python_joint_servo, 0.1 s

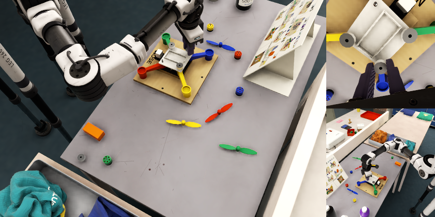R joints 35 91 -85 112 93 -94 -156, 666 168 95, 0 0 -100, -80 60 0, 21. Torso joints 533. Base. Camera 965 -440 896, -29 40 -87, 87 48 -7
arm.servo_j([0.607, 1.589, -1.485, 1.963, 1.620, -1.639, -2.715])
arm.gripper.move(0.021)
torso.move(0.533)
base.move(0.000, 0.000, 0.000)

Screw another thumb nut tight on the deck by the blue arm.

arm.servo_j([0.607, 1.580, -1.496, 1.965, 1.606, -1.632, -2.714])
arm.gripper.move(0.000)
